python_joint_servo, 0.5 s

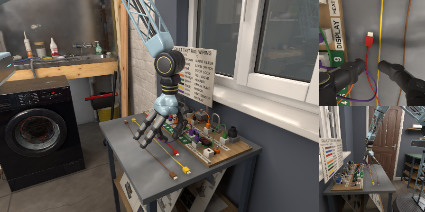R joints -12 58 -31 107 -125 -32 -57, 671 -130 68, 0 0 -100, -100 0 0, 20, tips 0 -23 176, 30 123 159, 0 21 178, -30 125 157. Torso joints 650. Base. Camera 354 -707 447, 40 84 -36, 90 -44 -2
arm.servo_j([-0.208, 1.010, -0.536, 1.866, -2.177, -0.553, -0.986])
arm.gripper.move(0.020)
arm.move_thumb(0.000, -0.023, 0.176)
arm.move_index(0.030, 0.123, 0.159)
arm.move_middle(0.000, 0.021, 0.178)
arm.move_ring(-0.030, 0.125, 0.157)
torso.move(0.650)
base.move(0.000, 0.000, 0.000)

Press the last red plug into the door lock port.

arm.servo_j([-0.181, 1.054, -0.538, 1.830, -2.144, -0.557, -0.941])
arm.move_thumb(0.000, -0.023, 0.175)
arm.move_index(0.030, 0.126, 0.156)
